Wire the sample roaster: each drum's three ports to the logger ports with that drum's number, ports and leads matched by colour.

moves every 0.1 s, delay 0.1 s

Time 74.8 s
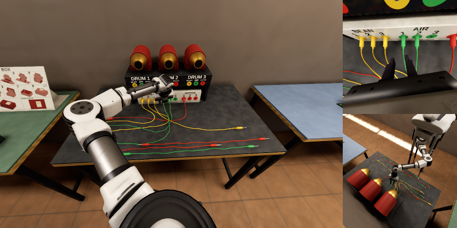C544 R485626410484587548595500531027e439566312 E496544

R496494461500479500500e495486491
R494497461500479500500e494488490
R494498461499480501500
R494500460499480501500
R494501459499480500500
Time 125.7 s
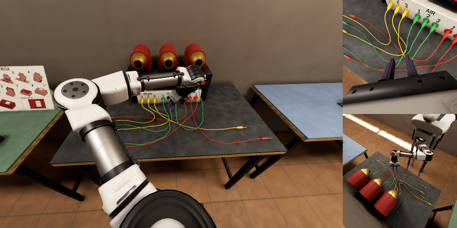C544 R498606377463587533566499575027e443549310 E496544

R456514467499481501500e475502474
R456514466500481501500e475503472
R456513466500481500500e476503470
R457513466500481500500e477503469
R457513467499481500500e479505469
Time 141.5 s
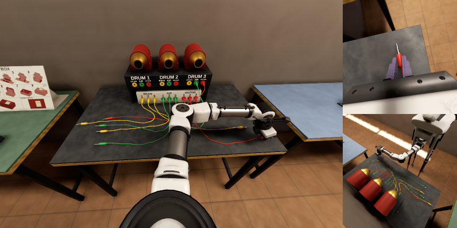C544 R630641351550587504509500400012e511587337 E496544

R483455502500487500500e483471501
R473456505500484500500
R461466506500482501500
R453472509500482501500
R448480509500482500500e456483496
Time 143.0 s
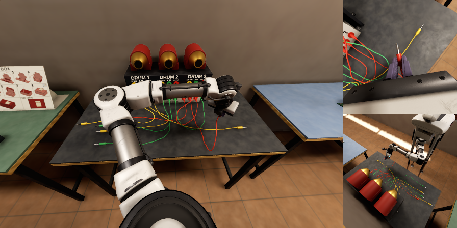C544 R561606364530586540580500440012e455561323 E496544

R449488522500484501500e474493479
R451490527500484500500e479496482
R454491533500483500500e484497486
R458494538500483500500e492498492
R462497542500484501500e499498498
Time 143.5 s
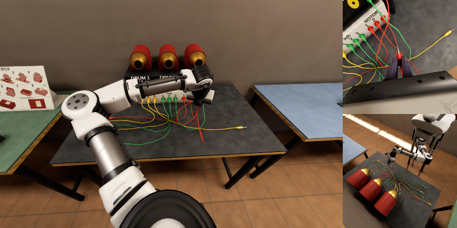C544 R535601376517587547594500466012e442559313 E496544

R465500545500484501500e504498503
R467502546501484500500e506501506
R469505545501484500500e508503508
R472509543501486500500e510505510
R478508538500489501500
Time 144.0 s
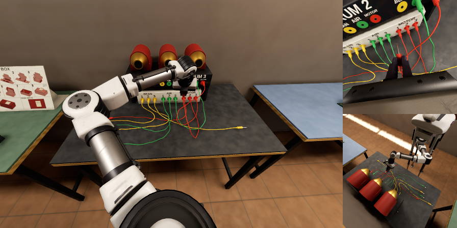C544 R516601399503587550600500495012e443559314 E496544

R486506531500493500500
R493503524501496500500
R497501518
R500500512
R500500508
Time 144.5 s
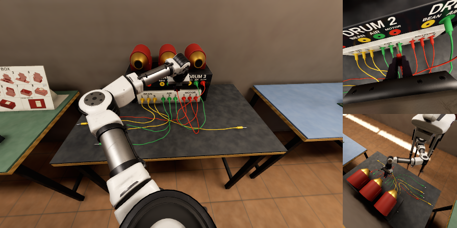C544 R509604414497587550600500507012e449562319 E496544

R500500505
R500499503
hold
hold
hold
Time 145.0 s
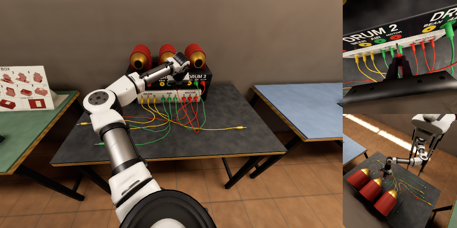C544 R509604416497587550600500507012e450562320 E496544

R501501505499500500500
R501501510e509497505
R500501512e509498505
R500499511
R499499511
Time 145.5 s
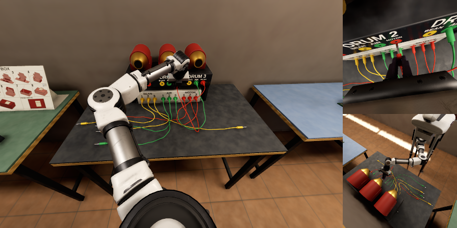C544 R509603420497587549600500507012e453561322 E496544

R499500512
R500499515
R500499516
R499499518
R499499520
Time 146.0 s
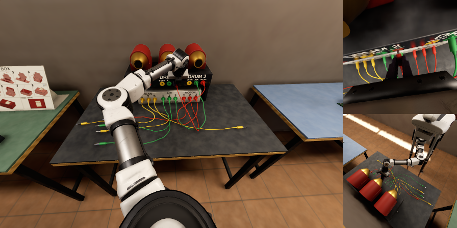C544 R508604426496588547600500507013e458563325 E496544

R499499518
hold
R500498505
R500499500
R500499499
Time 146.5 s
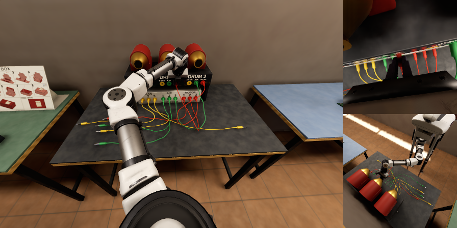C544 R508604428496588547600500507012e461564327 E496544

hold
hold
R501498500501500500515
hold
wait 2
R500499499
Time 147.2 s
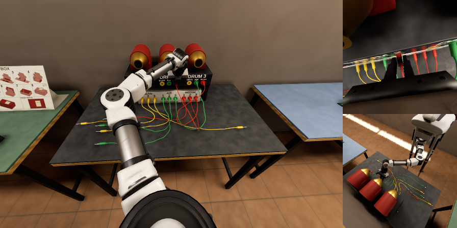C544 R508603428497587549600500507025e459564326 E496544

hold
R499499499500499500500e500494499
R498492491500498500500
R496484479500495500500
R490484465500490500500
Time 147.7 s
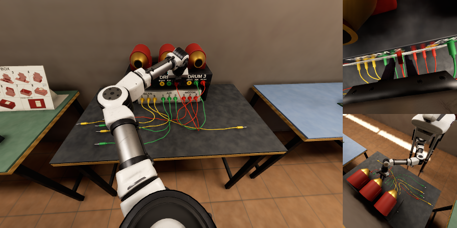C544 R508601426496587549600500509027e458562325 E496544

R484488455499484500500
R478495452499481501500e474484477
R473500454500480501500e475485476
R468505457500480500500e475490476
R464508460499480500500e475495476
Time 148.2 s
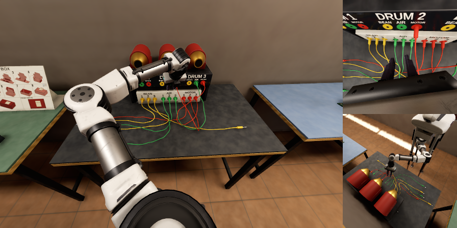C544 R498597403481586547593500537027e446554314 E496544

R460511463499479500500e476495475
R458513464499479500500
R457515465499480500500
R456515467499480500500
R456515468500480501500e480501473
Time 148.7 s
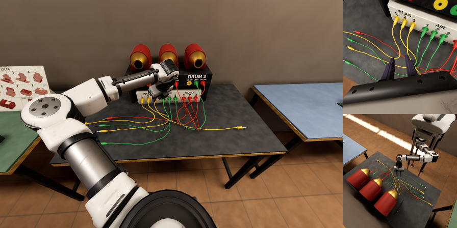C544 R477604384467587537574500567027e433553301 E496544

R456515467500480501500e482500473
R456515467499480500500e482502472
R456515467499479500500e483504472
R457515467500479500500e485504472
R458515467500480501500e485505471
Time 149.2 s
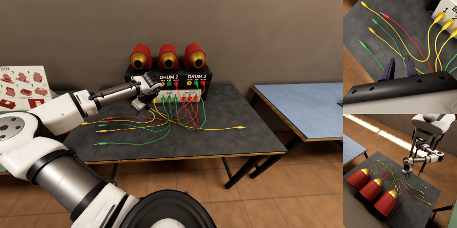C544 R454611367456587522545500590027e423554286 E496544

R457515467499480501500e486505471
R458516467499480500500e488505472
R458516468500480500500
R459517469500480500500
R461519472500481501500
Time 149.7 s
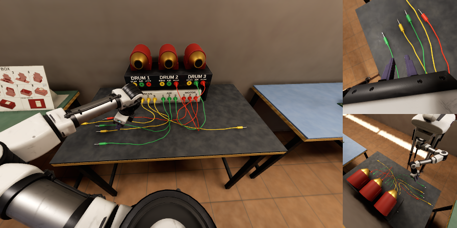C544 R432620350451587505510500599027e416558271 E496544

R465521475500482501500e494508481
R473521482500485500500
R481519489500488500500
R490513496499493500500
R496506499
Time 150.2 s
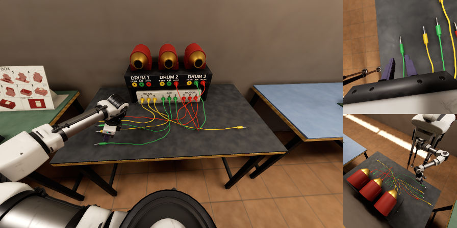C544 R417630340451587492482500598027e413563263 E496544

hold
hold
R495506501500501500500
R490513501500503500500
R486519501500504500500
R486520502501504500500
